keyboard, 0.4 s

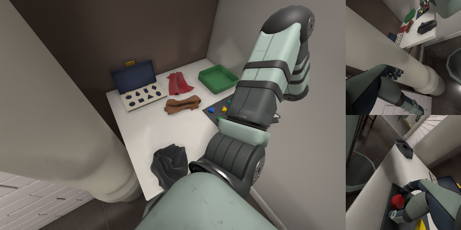R 272 530 324, -1 100 0, -99 -1 -13, 49, tips 13 9 105, 20 71 106, 5 70 105, -9 34 55. L -385 386 -156, 0 100 1, -16 1 -99, 81, tips 13 10 103, 18 -89 104, 3 -90 105, -11 -90 102. Base. Head -46 54. Camera 551, 0 81 58, 100 0 0

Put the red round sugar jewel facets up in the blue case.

R> a1 f4
